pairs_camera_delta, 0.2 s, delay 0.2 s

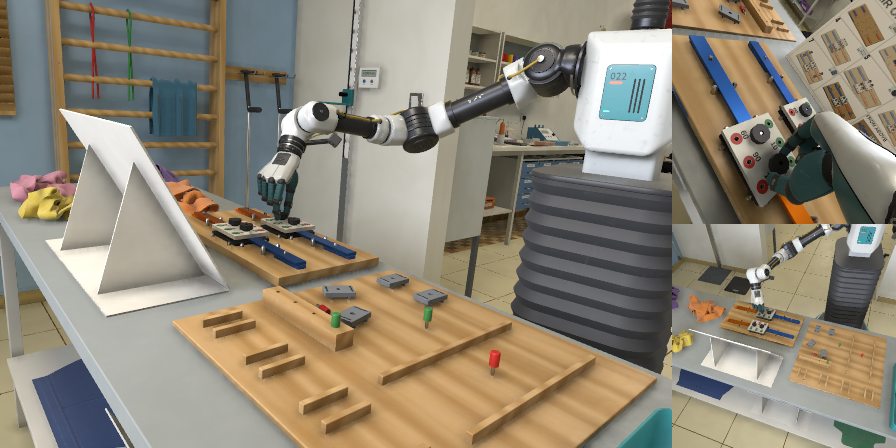R -124 -26 1130, -7 97 24, -36 20 -91, 13, tips 17 28 125, 15 67 125, 6 45 70, -10 42 62, -22 40 56. Base. Camera 315, 7 -97 -24

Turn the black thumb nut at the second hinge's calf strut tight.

grip=-2 thumb thumb_x=-17 thumb_y=+3 thumb_z=+0 index index_x=+16 index_y=-2 index_z=+0 middle middle_x=+0 middle_y=+0 middle_z=+0 ring ring_x=+0 ring_y=+0 ring_z=+0 little little_x=+1 little_y=+0 little_z=-1 | base forward=+0 left=+0 turn_left=+0.0
